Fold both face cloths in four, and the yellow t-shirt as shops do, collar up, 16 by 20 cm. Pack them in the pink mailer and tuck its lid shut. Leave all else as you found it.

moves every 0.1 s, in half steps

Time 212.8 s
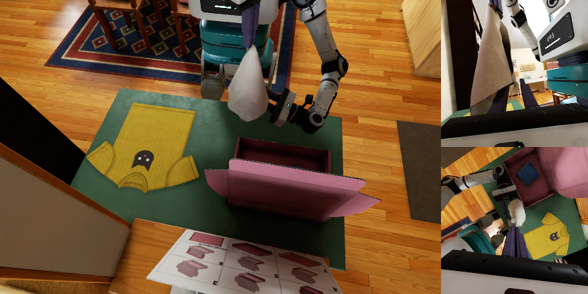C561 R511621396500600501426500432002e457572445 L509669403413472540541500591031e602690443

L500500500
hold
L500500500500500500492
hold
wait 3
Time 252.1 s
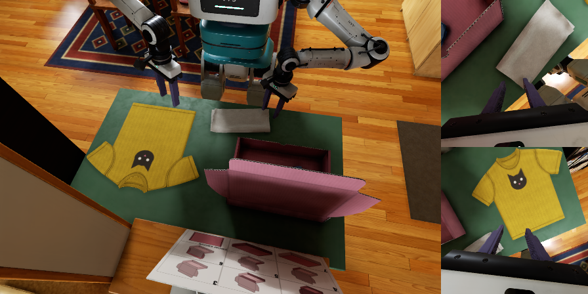C561 R441680400493599491427501568060e396587454 L538717409490599495428497570048e619658426

R453474486497480502497e460526524 L497500492503472498500
R453476486498480504500 L497500492503474498500
R453476486497480502496 L498500494504474499500
R454476483497480502500 L498500494504472499500
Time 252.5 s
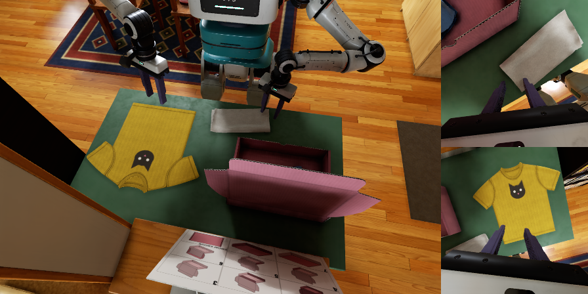C561 R431675397493599488417501556053e388591459 L537717407492600496415496553048e616660424

R452478484497482502497 L498500494503472498500
R452480484497482502500 L496500495503472498500
R455482485497480502497 L496500495504472499500
R455482485497480502500 L495500497504472499500
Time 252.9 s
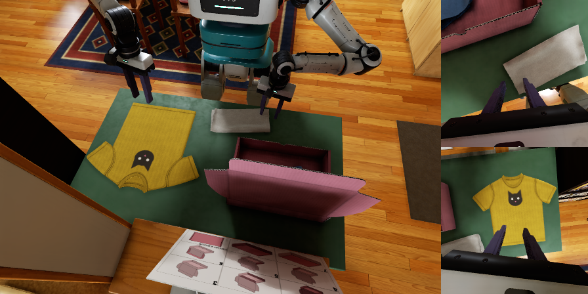C561 R422671394494599485411501545047e383593465 L537717406494600497407496536048e613662423

R454484483497480502496 L496500498504474499500
R452488482497480502500 L496500498503474498500
R455490482497480502500 L496502498503472498500
R459492484497482502500 L494502499504474499500
